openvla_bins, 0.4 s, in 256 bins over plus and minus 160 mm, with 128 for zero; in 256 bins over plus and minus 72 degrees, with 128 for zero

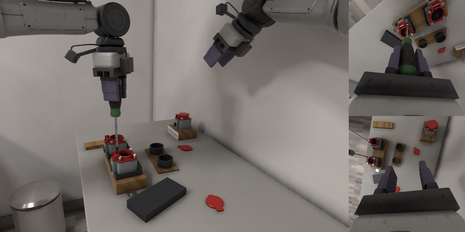R 120 -162 622, -51 55 66, 70 -19 69, 50. L -151 -54 552, 0 96 29, 23 -28 93, 29. Base. Camera 372, 4 -95 -30

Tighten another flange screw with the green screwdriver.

128 128 128 128 128 128 135 127 129 127 124 215 156 0 128 128 128
